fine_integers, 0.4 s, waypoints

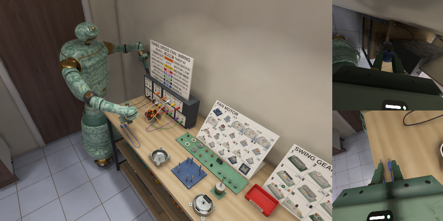R 516 -296 65, -51 40 -76, 62 79 0, 24. L 415 337 197, 44 -31 -84, 70 -46 54, 24. Base. Camera 1082 -1178 932, -23 77 -60, 95 31 4
51630,-29555,6462,-8047,-23214,-2987,2357,41451,33696,19656,22952,12342,3450,2406,0,0,0

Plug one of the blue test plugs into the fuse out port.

51639,-29541,6465,-8048,-23225,-2981,2357,39548,34475,20000,23030,12325,3483,1400,2,-2,-1
